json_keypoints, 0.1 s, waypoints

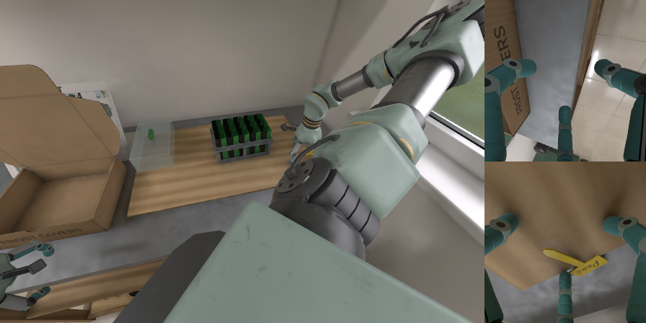R 141 -630 26, -1 -4 -100, -27 -96 4, 100, tips 0 -64 144, 48 28 146, -47 27 147. L 506 126 76, 29 -14 -95, -94 13 -31, 75, tips 0 46 147, 39 -23 147, -39 -23 147. Base. Head -57 48. Camera 67 -68 547, 36 -56 -74, -84 -55 0
{"right": {"points": [142.7, -625.1, 145.6, 157.7, -572.3, 23.2, 125.3, -687.4, 28.1], "thumb": [0.0, -63.8, 144.0], "index": [47.9, 27.6, 146.3], "middle": [-47.1, 27.2, 146.6]}, "left": {"points": [471.9, 143.1, 189.4, 461.7, 132.0, 61.3, 551.0, 119.3, 90.2], "thumb": [0.0, 45.5, 146.8], "index": [39.2, -22.5, 146.9], "middle": [-39.2, -22.8, 146.7]}, "base": [0.0, 0.0, 0.000], "head": [-0.994, 0.837]}

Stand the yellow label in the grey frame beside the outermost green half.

{"right": {"points": [141.8, -625.9, 145.5, 157.3, -572.8, 23.0, 123.7, -689.0, 28.2], "thumb": [0.0, -67.6, 143.4], "index": [46.5, 27.4, 147.1], "middle": [-47.1, 27.4, 147.2]}, "left": {"points": [472.5, 143.5, 189.5, 461.9, 132.4, 61.5, 550.8, 119.5, 89.9], "thumb": [0.0, 45.4, 147.0], "index": [39.5, -22.7, 147.0], "middle": [-39.0, -24.1, 146.0]}, "head": [-0.993, 0.837]}
